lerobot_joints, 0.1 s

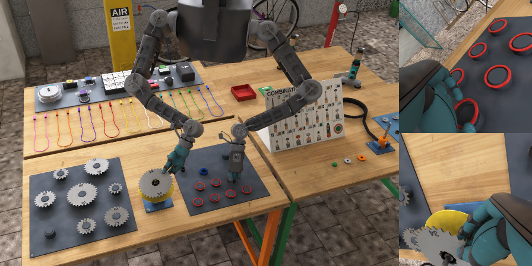R joints 51 14 -78 80 7 -87 -97, 627 -92 127, 92 -36 -14, -18 -9 -98, 0, tips 15 41 123, 24 54 124, 6 52 124, -11 43 56. L joints 45 47 -84 104 14 -61 82, 499 184 18, 1 0 -100, -100 -8 -1, 23, tips 17 -21 106, 17 -73 107, 6 -44 69, -10 -41 61. Torso joints 459. Base. Camera 1690 255 1303, -74 -14 -65, -20 98 2
{"right_j1.pos": 50.6, "right_j2.pos": 14.3, "right_j3.pos": -77.9, "right_j4.pos": 79.9, "right_j5.pos": 6.9, "right_j6.pos": -87.3, "right_j7.pos": -96.5, "right_grip.pos": 0, "right_thumb_x.pos": 14.7, "right_thumb_y.pos": 41.2, "right_thumb_z.pos": 123.2, "right_index_x.pos": 24.0, "right_index_y.pos": 54.1, "right_index_z.pos": 124.1, "right_middle_x.pos": 6.2, "right_middle_y.pos": 51.7, "right_middle_z.pos": 124.3, "right_ring_x.pos": -10.7, "right_ring_y.pos": 43.1, "right_ring_z.pos": 55.7, "left_j1.pos": 44.8, "left_j2.pos": 47.5, "left_j3.pos": -83.8, "left_j4.pos": 104.4, "left_j5.pos": 13.5, "left_j6.pos": -61.3, "left_j7.pos": 82.5, "left_grip.pos": 24, "left_thumb_x.pos": 17.0, "left_thumb_y.pos": -20.6, "left_thumb_z.pos": 106.2, "left_index_x.pos": 16.9, "left_index_y.pos": -73.1, "left_index_z.pos": 107.3, "left_middle_x.pos": 6.2, "left_middle_y.pos": -43.5, "left_middle_z.pos": 68.6, "left_ring_x.pos": -10.0, "left_ring_y.pos": -40.9, "left_ring_z.pos": 60.7, "t1.pos": 459.5, "forward.pos": 0.0, "left.pos": 0.0, "turn_left.pos": 0.0}

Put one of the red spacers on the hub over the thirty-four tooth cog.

{"right_j1.pos": 50.5, "right_j2.pos": 14.3, "right_j3.pos": -78.0, "right_j4.pos": 80.2, "right_j5.pos": 6.9, "right_j6.pos": -87.6, "right_j7.pos": -96.4, "right_grip.pos": 1, "right_thumb_x.pos": 15.3, "right_thumb_y.pos": 62.5, "right_thumb_z.pos": 113.5, "right_index_x.pos": 21.8, "right_index_y.pos": 45.2, "right_index_z.pos": 120.3, "right_middle_x.pos": 5.2, "right_middle_y.pos": 41.7, "right_middle_z.pos": 119.1, "right_ring_x.pos": -10.8, "right_ring_y.pos": 43.1, "right_ring_z.pos": 55.6, "left_j1.pos": 45.6, "left_j2.pos": 48.7, "left_j3.pos": -83.1, "left_j4.pos": 106.8, "left_j5.pos": 14.9, "left_j6.pos": -62.8, "left_j7.pos": 81.6, "left_grip.pos": 8, "left_thumb_x.pos": 16.9, "left_thumb_y.pos": -25.6, "left_thumb_z.pos": 105.2, "left_index_x.pos": 17.4, "left_index_y.pos": -67.1, "left_index_z.pos": 105.8, "left_middle_x.pos": 6.2, "left_middle_y.pos": -43.5, "left_middle_z.pos": 65.5, "left_ring_x.pos": -10.0, "left_ring_y.pos": -41.8, "left_ring_z.pos": 58.2, "t1.pos": 459.5, "forward.pos": 0.0, "left.pos": 0.0, "turn_left.pos": 0.0}
